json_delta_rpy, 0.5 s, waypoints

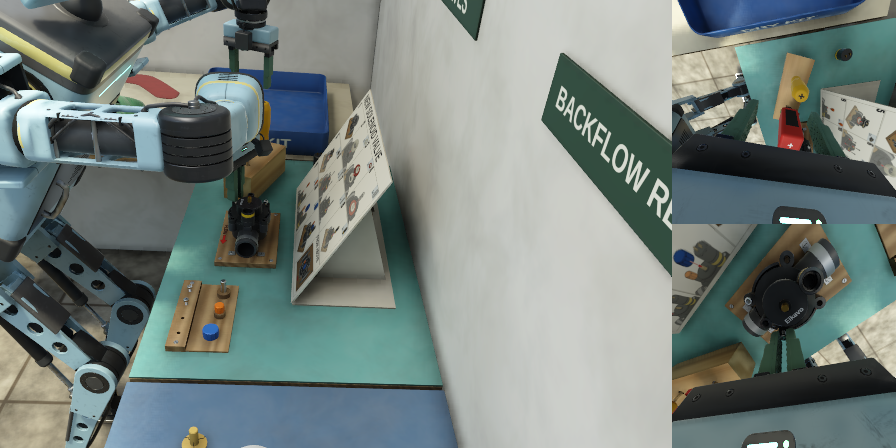R 394 -14 94, 1 0 -100, -44 -90 0, 8. L 389 234 249, 0 0 -100, 95 -32 0, 69. Base. Camera 580 -1047 703, 2 84 -54, 100 3 8

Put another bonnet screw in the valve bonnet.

{"right": {"position": {"x": 0.1, "y": 0.3, "z": -8.3}, "grip": 0.06}, "left": {"position": {"x": 0.0, "y": -0.2, "z": -0.2}}, "base": {"forward": -0.1, "left": -0.2, "turn_left": 0.0}}
